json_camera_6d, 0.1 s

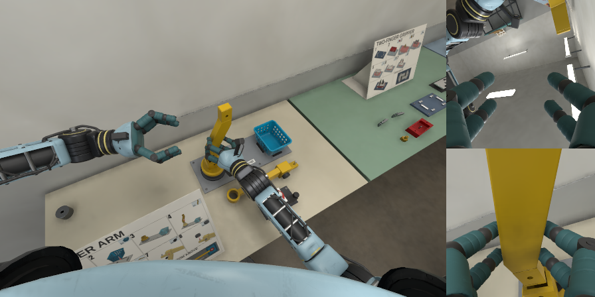R -28 -19 669, -53 -55 64, 82 -15 55, 37, tips 18 -26 130, 19 27 131, -19 27 131, -19 -27 131. L -122 -31 462, 99 -11 7, -12 -98 18, 58, tips 19 37 130, 19 -37 131, -19 -37 131, -19 37 131. Base. Head 3 57. Camera 764, 0 -54 -84
{"right": {"position": [-0.028, -0.019, 0.669], "rotation": [0.210, -0.822, -0.529, 0.820, -0.146, 0.553], "gripper": 0.037, "thumb": [0.018, -0.026, 0.130], "index": [0.019, 0.027, 0.131], "middle": [-0.019, 0.027, 0.131], "ring": [-0.019, -0.027, 0.131]}, "left": {"position": [-0.122, -0.031, 0.462], "rotation": [-0.046, 0.184, 0.982, -0.117, -0.977, 0.178], "gripper": 0.058, "thumb": [0.019, 0.037, 0.130], "index": [0.019, -0.037, 0.131], "middle": [-0.019, -0.037, 0.131], "ring": [-0.019, 0.037, 0.131]}, "base": [0.000, 0.000, 0.000], "head": [0.053, 0.994]}

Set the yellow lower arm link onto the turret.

{"right": {"position": [-0.029, -0.017, 0.672], "rotation": [0.213, -0.821, -0.529, 0.824, -0.140, 0.549], "gripper": 0.022, "thumb": [0.018, -0.006, 0.123], "index": [0.019, -0.007, 0.115], "middle": [-0.019, -0.007, 0.116], "ring": [-0.019, 0.006, 0.116]}, "left": {"position": [-0.122, -0.031, 0.462], "rotation": [-0.048, 0.184, 0.982, -0.116, -0.977, 0.177], "gripper": 0.058, "thumb": [0.019, 0.037, 0.130], "index": [0.019, -0.037, 0.131], "middle": [-0.019, -0.038, 0.131], "ring": [-0.019, 0.038, 0.131]}, "base": [0.000, 0.000, 0.000], "head": [0.054, 0.994]}
